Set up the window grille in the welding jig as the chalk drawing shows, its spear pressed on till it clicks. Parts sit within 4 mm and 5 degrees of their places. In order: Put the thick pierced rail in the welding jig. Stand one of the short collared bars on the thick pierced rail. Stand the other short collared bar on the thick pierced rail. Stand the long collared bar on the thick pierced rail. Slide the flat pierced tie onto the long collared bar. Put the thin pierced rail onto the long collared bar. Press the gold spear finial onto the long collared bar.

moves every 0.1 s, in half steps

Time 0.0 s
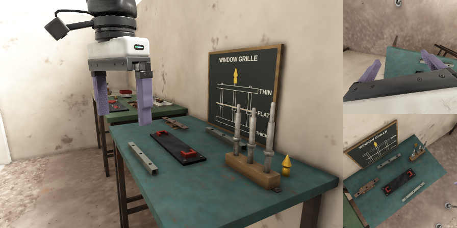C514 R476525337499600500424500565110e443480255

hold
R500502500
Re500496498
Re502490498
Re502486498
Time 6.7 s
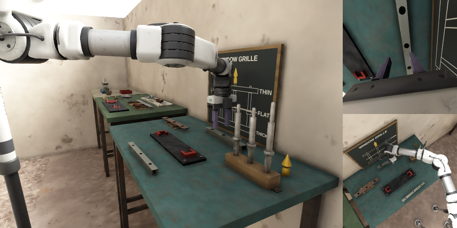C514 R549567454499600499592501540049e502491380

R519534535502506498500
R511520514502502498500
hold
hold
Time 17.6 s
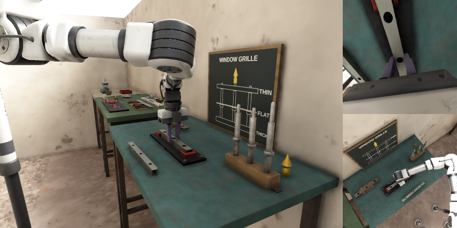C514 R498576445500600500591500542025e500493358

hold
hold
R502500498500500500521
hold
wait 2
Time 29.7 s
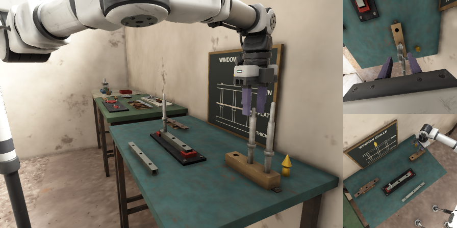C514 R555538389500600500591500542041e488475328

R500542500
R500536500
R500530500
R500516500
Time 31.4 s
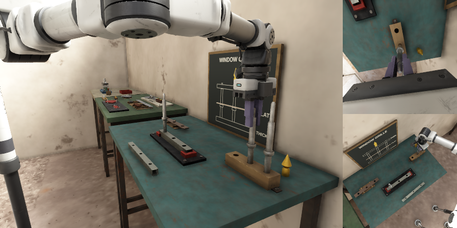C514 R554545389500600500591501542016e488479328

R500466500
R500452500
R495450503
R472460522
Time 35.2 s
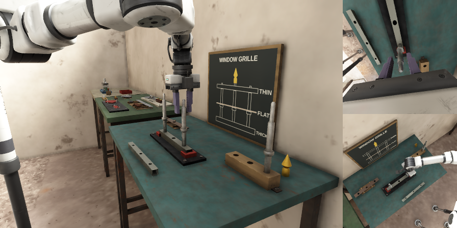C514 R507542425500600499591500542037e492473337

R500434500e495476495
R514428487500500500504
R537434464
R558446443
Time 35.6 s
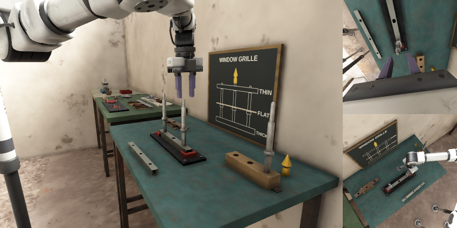C514 R511527421500600499591500542041e490467334

R571462430
R576476425
R580484424
R580488424
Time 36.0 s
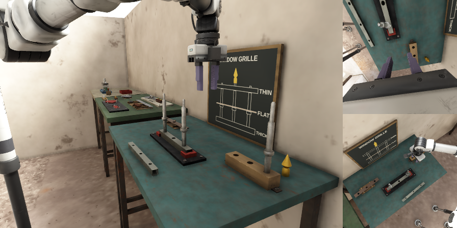C514 R528521406500600500591500542041e485466327

R580490422
R580492422
R580494422
R578496425
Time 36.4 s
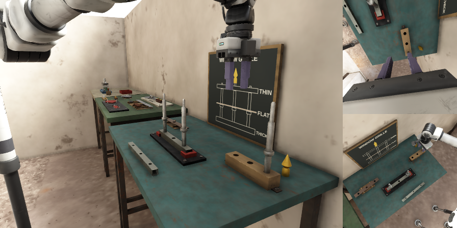C514 R545519389499600500591501542041e484467324

R579500427
R567508437
R548518453
R527516474
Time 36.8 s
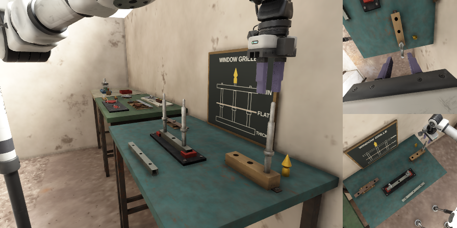C514 R560521376499600500591501542041e485469326

R511508492
hold
hold
hold
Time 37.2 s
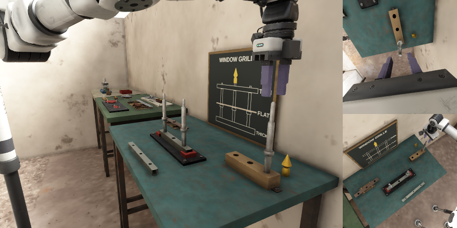C514 R561522375500600500591500542041e485470326

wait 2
R500508502
R500520502
R500538502
R500552500
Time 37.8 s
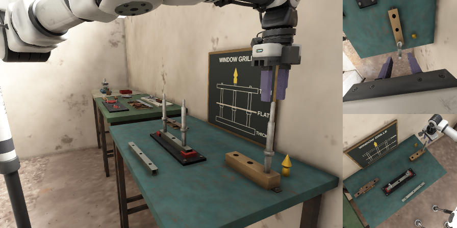C514 R561526375500600500591500543041e486472326

R500558500
R500558498
R500554498
R500550500
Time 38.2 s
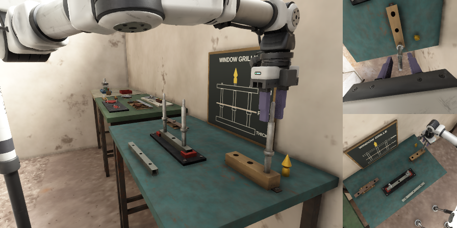C514 R561539375500600500591500542041e486478325

R500540500
R500530500
R502514500
R500504500
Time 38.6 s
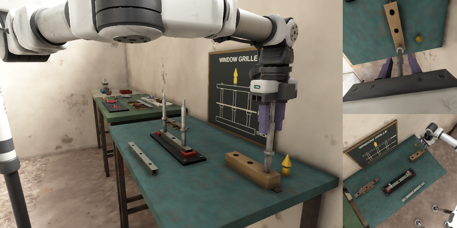C514 R561545375500600500591500542041e486481325

hold
R500500500500502500460
hold
hold
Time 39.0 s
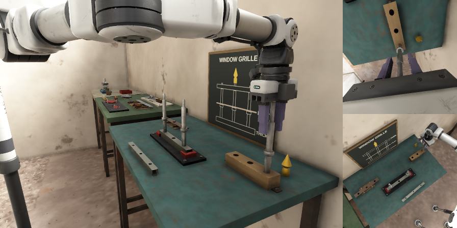C514 R561545375500600500591500542041e486481325

hold
hold
hold
hold
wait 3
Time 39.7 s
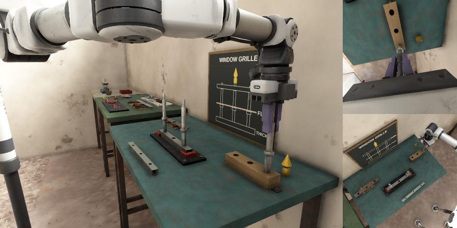C514 R561545375500600500591500542016e486481325

R500484500
R500468500
R500452500
R497448505
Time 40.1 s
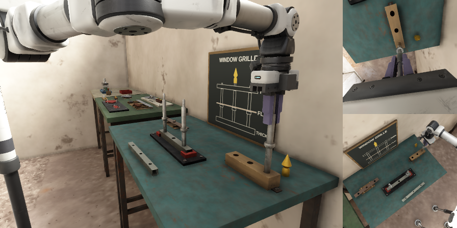C514 R561538375500600500591500542016e486478325

R480458531
R462472561
R447484580
R442490585
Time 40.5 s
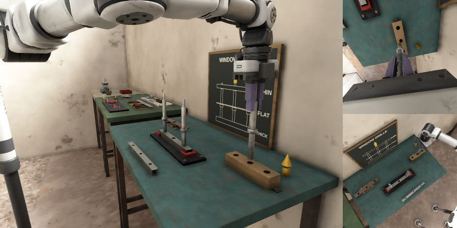C514 R552533389500600499591500542016e486474326

R442494587e512502518
R442496587
R440498588
R439496588
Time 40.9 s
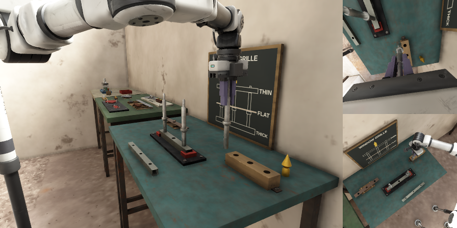C514 R539533407500600499591500542016e489474331

R436498585
R433498581
R431498580
R426498578
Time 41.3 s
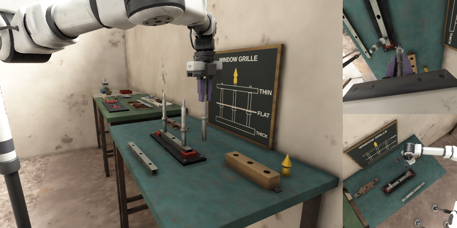C514 R524533425500600499591500542016e493473339

R424498575
R421498571
R420498566502498502500
R422498559
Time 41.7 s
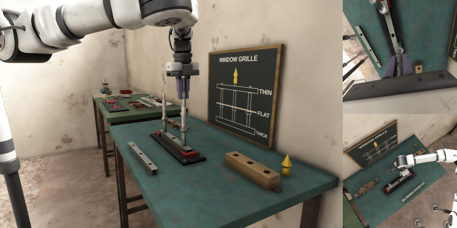C514 R506533439500600500591500542016e497471349

R436498546
R455498532
R477498515
hold
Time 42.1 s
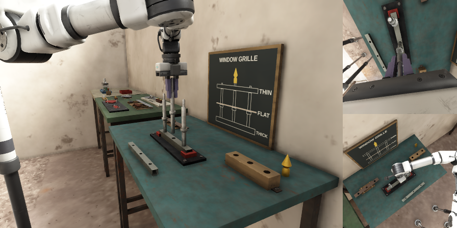C514 R498533445500600500591500542016e498471355

hold
hold
R502512500
R502524500
R502526500
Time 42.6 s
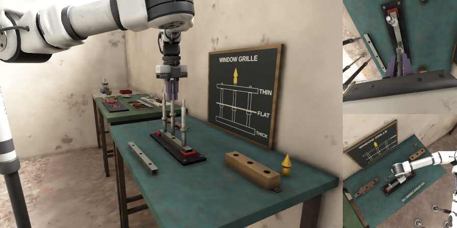C514 R498535445499600500591500542016e498472355

R500524500
R500528498
R500530500
R500524500
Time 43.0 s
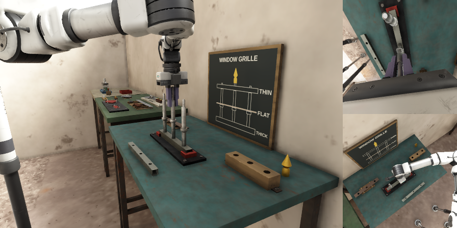C514 R498542445499600500591501542016e499475355

R500512500
R500504500
hold
hold
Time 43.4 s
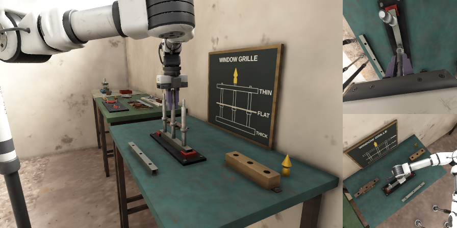C514 R499544445499600500591501542016e499476355

hold
R500500500500500500521
hold
hold
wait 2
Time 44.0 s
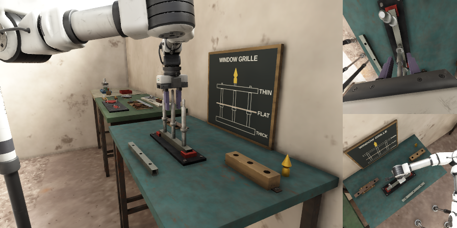C514 R499544445499600500591501542037e499476355

hold
R500490498
R500472500
R498452500
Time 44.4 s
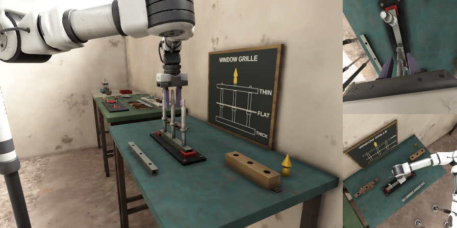C514 R499541445499600500591501542037e499475355

R498434500e496472501
R500424500e496470499
R500422500
R501442524500500500517
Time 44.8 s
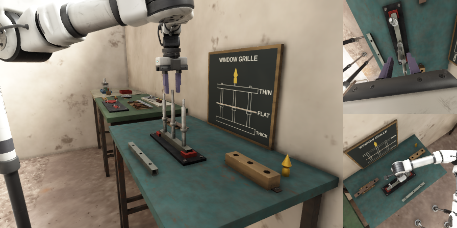C514 R498526445500600500591500542037e498468354

R505476562
R507504593502500502500
R507518603
R507522603502498502500
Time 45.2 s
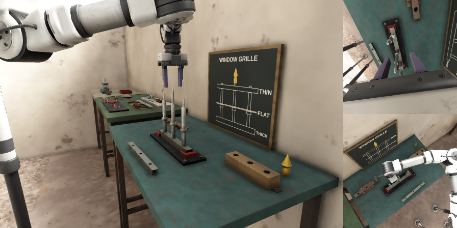C514 R500524462499600501591501542054e500467371

R506524601
R506528601504498499500
R506532599506498499500
R508538596504498501500
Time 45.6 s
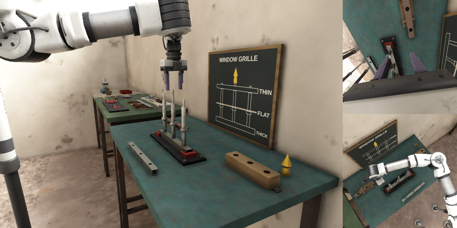C514 R501530484498600503590501544054e500471392

R507544593504498501500
R506556589
R506566580504498499500
R506576568504498501500
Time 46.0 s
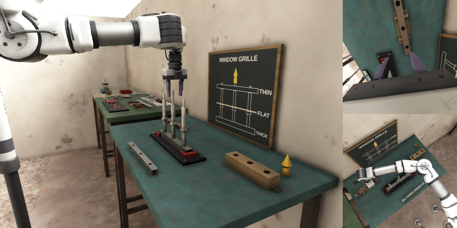C514 R502542503496600504589501545054e495479410

R506586558504498501500
R505594544504498499500
R504598530504498499500
R503586516
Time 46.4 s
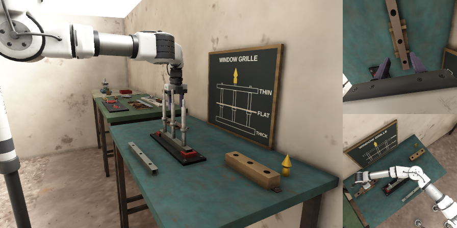C514 R502561513495600506589501546054e490490421

R502566508
R500540502
hold
R500502500
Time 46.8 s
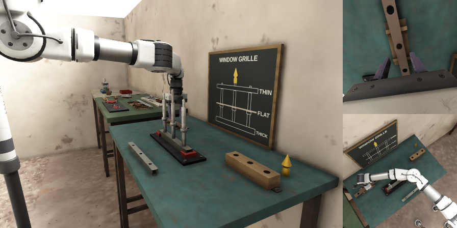C514 R502571514495600507588501547054e489495422

hold
hold
R504510499
R506520499
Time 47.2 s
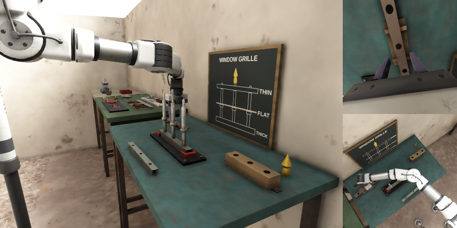C514 R503572514496600507589501546054e489495422

R504528499
R502532500
R500532500
R500526500
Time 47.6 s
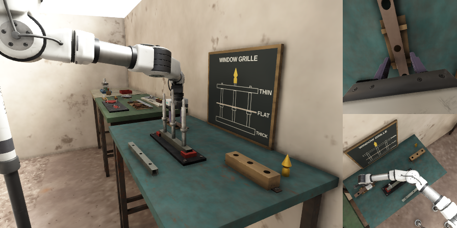C514 R503579514496600507589501547054e488499423

R500516500
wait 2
R500500500500500500460
R500500500500500500460
R500500500500500500460
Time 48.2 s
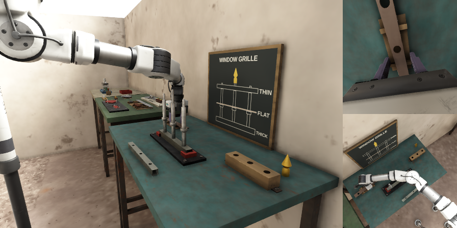C514 R503580514496600507589501547054e487500424

hold
R500500500500500500460
hold
hold
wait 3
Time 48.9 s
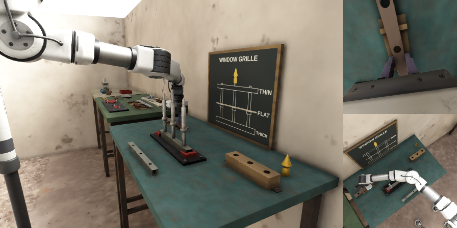C514 R503580514496600507589501547030e487500424

R500488500
R501474496
R505452476
R513434452
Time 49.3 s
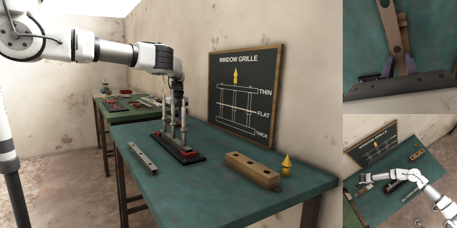C514 R504573510496600507588500547030e489497421

R519422433
R520422420500502502500
R521424416
R521424414500502500500
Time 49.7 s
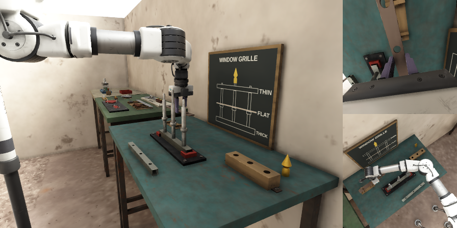C514 R508557493496600508589500546030e498488403

R521424414500502500500e521464412
R523424414500502502500
R523424414500502502500
R521424414500504500500
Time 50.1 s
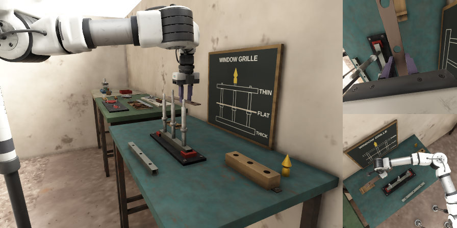C514 R513541475496600508590500544030e502480383

R521424414
R523426414
R521426414500502502500
R520428418
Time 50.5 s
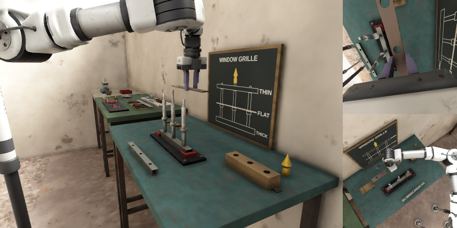C514 R518525457496600508591500543030e500471366

R517440433
R513458452
R507478476
hold
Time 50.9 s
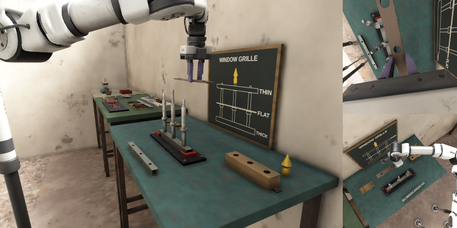C514 R520518448496600508591500543030e498467357

hold
hold
R476500491
R450502478
R434506469500502500500
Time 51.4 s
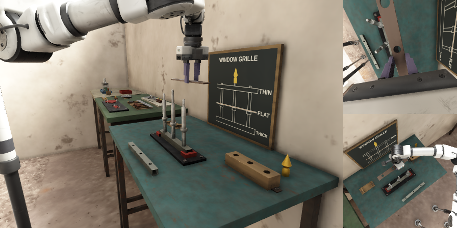C514 R515519446496600508591500543030e497467353

R430510467
R441512473
R459510480
R475510489
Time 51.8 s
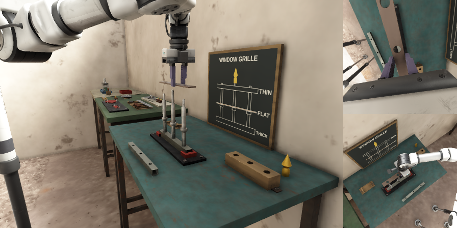C514 R503521440496600508591500542030e495467346

R487512495
R495522497
R500532498
R500540500
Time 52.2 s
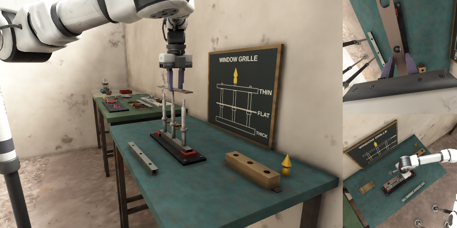C514 R501526439496600508591500542030e495469345

R500542500
R500540500
R500538500
R500532500
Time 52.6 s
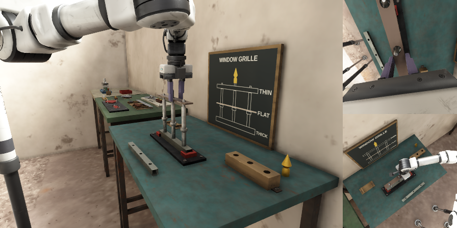C514 R501535439496600508591501542030e495474345

R500528500
R500532500
R500540500
R500548500
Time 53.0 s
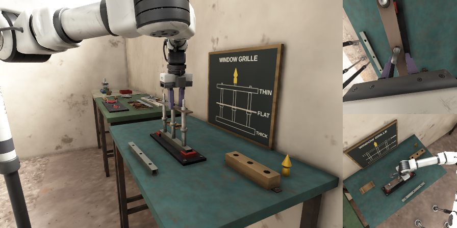C514 R501543439496600508591501542030e496477345

R500552498e502536500
R500550498500500500500e500532502
R500544500
R500532500
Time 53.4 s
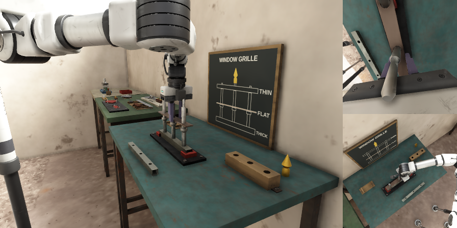C514 R501555439496600508591501542030e496484345

R500518500
hold
R500500500
R500498500
hold
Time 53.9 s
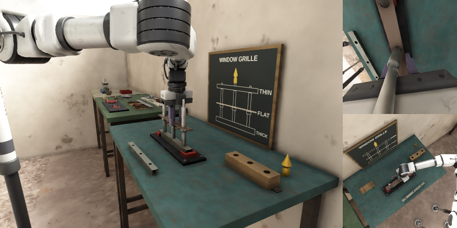C514 R501557439496600508591501542030e496485345

R500500500500500500516
hold
hold
hold
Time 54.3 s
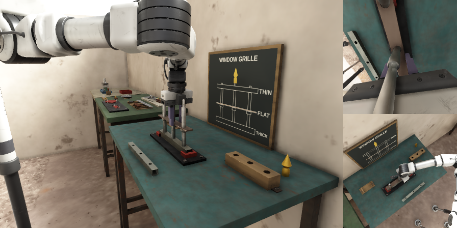C514 R501557439496600508591501542035e496485345

hold
hold
R500496500
R500476500
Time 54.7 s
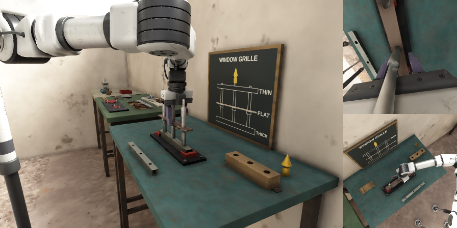C514 R501557439496600508591501542046e496485345

R500454500
R500432500
R495426495
R480458471498498500500
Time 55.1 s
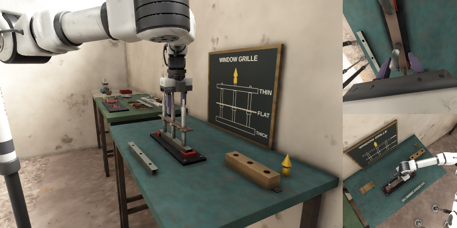C514 R501544439496600508591500542046e496478344

R464502444498498498500
R455534432496498499500
R449546433496498499500
R440552445496496499500e477522458
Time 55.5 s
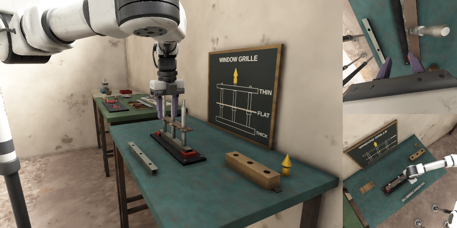C514 R492548425497600505590500543046e490478333

R432552457496496499500
R426554470496496499500
R427556480495498497500
R436564487495498497500
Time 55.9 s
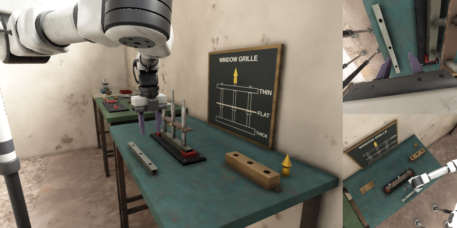C514 R476560418499600502589500545046e488483329

R451568490496496499500
R470560494
R487544499498500500500
R498522500
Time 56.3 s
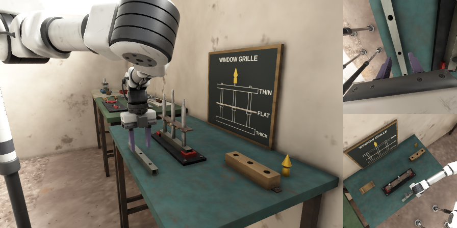C514 R469573417499600500588500547046e490489332

R500506500
hold
hold
R498508502
